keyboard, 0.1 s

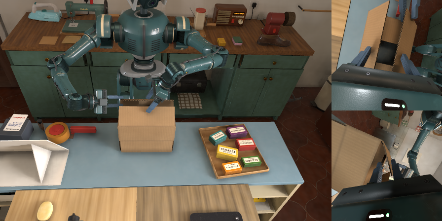R -169 829 911, 88 27 38, -1 -80 59, 26. L -31 803 875, -50 86 -5, -8 2 100, 85. Base. Camera 1056, 4 69 72, 100 -6 0

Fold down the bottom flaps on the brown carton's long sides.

R> a13 s1 L> f1 x1
